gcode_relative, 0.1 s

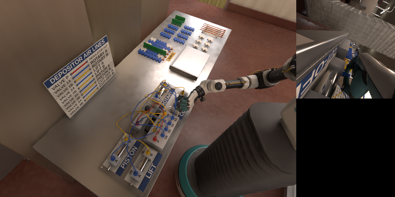R 442 -241 908, 95 -7 -30, 8 100 3, 0, tips 14 36 106, 18 58 109, 6 45 63, -10 43 56, -22 42 51. Base. Camera 646 284 1688, -6 -58 -81, -100 0 7

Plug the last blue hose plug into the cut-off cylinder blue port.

G91 G1 X-1.0 Y0.1 Z-2.3 A0.3 B0.0 C-0.1 S0.0
